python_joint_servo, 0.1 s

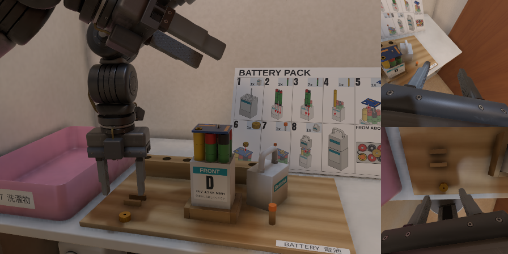R joints 74 5 -125 92 -53 -17 -4, 408 -79 882, 0 0 -100, 0 -100 0, 60. L joints 25 -7 -78 120 -21 -72 58, 251 -249 1149, 28 -82 -50, -87 -44 22, 60. Torso joints 944. Camera -197 -267 1178, 96 8 -27, 7 -100 -4
right.servo_j([1.287, 0.087, -2.190, 1.598, -0.930, -0.299, -0.071])
right.gripper.move(0.060)
left.servo_j([0.444, -0.128, -1.366, 2.097, -0.370, -1.254, 1.020])
left.gripper.move(0.060)
torso.move(0.944)

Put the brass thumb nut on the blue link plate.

right.servo_j([1.286, 0.088, -2.190, 1.601, -0.929, -0.301, -0.070])
